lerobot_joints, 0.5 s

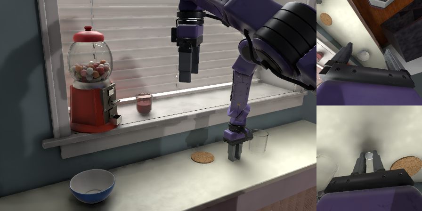R joints 117 14 -36 102 69 -36 -31, 372 -513 659, 0 0 -100, 71 71 0, 23. L joints 130 -11 73 44 89 128 -171, 493 -87 1101, 0 0 -100, 0 100 0, 94. Torso joints 629. Camera 346 671 1273, 28 -91 -32, -96 -29 0
{"right_j1.pos": 116.6, "right_j2.pos": 13.5, "right_j3.pos": -36.1, "right_j4.pos": 102.3, "right_j5.pos": 68.8, "right_j6.pos": -35.8, "right_j7.pos": -30.5, "right_grip.pos": 24, "left_j1.pos": 130.3, "left_j2.pos": -11.1, "left_j3.pos": 73.0, "left_j4.pos": 44.5, "left_j5.pos": 89.0, "left_j6.pos": 128.3, "left_j7.pos": -171.4, "left_grip.pos": 100, "t1.pos": 629.1}

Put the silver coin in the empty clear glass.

{"right_j1.pos": 122.1, "right_j2.pos": 10.9, "right_j3.pos": -40.3, "right_j4.pos": 106.0, "right_j5.pos": 67.3, "right_j6.pos": -39.7, "right_j7.pos": -28.7, "right_grip.pos": 21, "left_j1.pos": 130.4, "left_j2.pos": -11.0, "left_j3.pos": 73.0, "left_j4.pos": 44.6, "left_j5.pos": 89.0, "left_j6.pos": 128.3, "left_j7.pos": -171.4, "left_grip.pos": 100, "t1.pos": 628.7}
